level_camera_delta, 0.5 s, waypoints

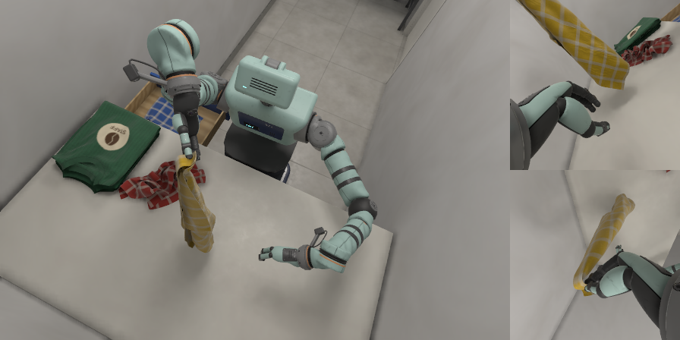R -72 448 247, 22 -10 -97, 12 99 -8, 0, tips 13 34 104, 18 41 105, 4 40 105. L 135 870 148, -27 96 2, 96 27 -5, 30, tips 12 -18 104, 18 -61 105, 3 -60 105. Base. Camera 1898, 9 89 45, 99 -10 0

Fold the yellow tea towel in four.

R502499500497496511500t506538476i496475484m501487492 L500500500500500500499t500500500i500500500m500500500 B500500500
